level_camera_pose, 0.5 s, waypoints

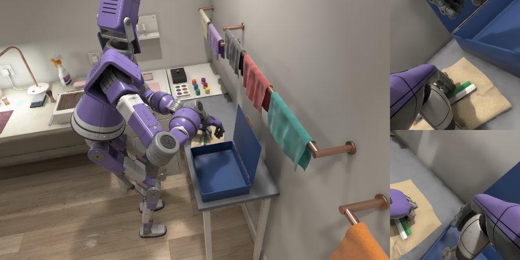R 21 903 1001, -8 100 -3, 90 9 42, 40, tips 15 19 124, 21 74 125, 4 74 125, -12 75 122. L -40 1022 1114, 0 100 0, -100 0 5, 84, tips 15 3 124, 21 -96 125, 4 -96 125, -12 -97 122. Base. Camera 1757, -4 65 76, 100 6 0
R505726500492600497590509542040t500500500i500500500m500500500r500500500 L490755528500600500400500505084t500500500i500500500m500500500r500500500 B500500500

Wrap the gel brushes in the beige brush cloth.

R505726500492600497591508542040 L490755528500600500400500505058t500489500i500512500m501511500r500517500
